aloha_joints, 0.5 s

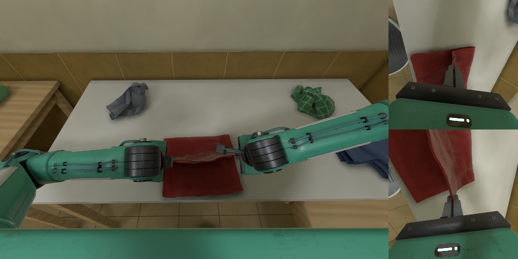R joints 90 45 -114 142 42 -80 13, 425 -158 918, 47 3 -88, 88 4 47, 3. L joints 49 35 -75 142 31 -107 173, 406 103 919, 47 -4 -88, 88 -8 48, 3. Torso joints 653. Base. Head 0 52. Camera 130 -1 1437, 62 0 -78, 0 -100 0
[0.861, 0.616, -1.307, 2.470, 0.540, -1.869, 3.011, 0.03, 1.563, 0.778, -1.993, 2.478, 0.725, -1.402, 0.234, 0.03, 0.653, 0.000, 0.000, 0.000, -0.001, 0.899]

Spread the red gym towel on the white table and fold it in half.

[0.684, 0.620, -1.419, 2.502, 0.252, -1.850, 3.004, 0.03, 1.413, 0.751, -2.106, 2.519, 0.449, -1.471, 0.348, 0.03, 0.653, 0.000, 0.000, 0.000, -0.001, 0.899]
